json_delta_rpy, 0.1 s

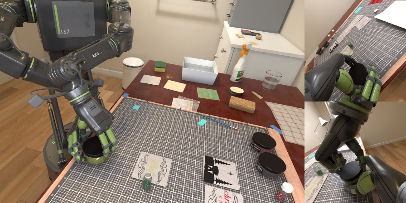R 596 -81 21, 78 28 -56, 42 -90 13, 74, tips 15 12 125, 26 112 121, 6 90 126, -9 41 57, -21 40 52. L 605 -82 49, -4 1 -100, -86 -52 3, 67, tips 16 -6 124, 24 -89 125, 6 -89 125, -10 -42 56, -22 -42 51. Camera 1027 -186 479, -70 47 -54, 50 86 10

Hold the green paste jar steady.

{"right": {"grip": 0.61}, "left": {"position": {"x": -0.4, "y": -0.1, "z": -0.5}, "rotation": {"roll": 0.0, "pitch": 0.0, "yaw": -2.5}, "grip": 0.55, "thumb": {"thumb_x": -1.3, "thumb_y": 0.3, "thumb_z": -0.5}}}
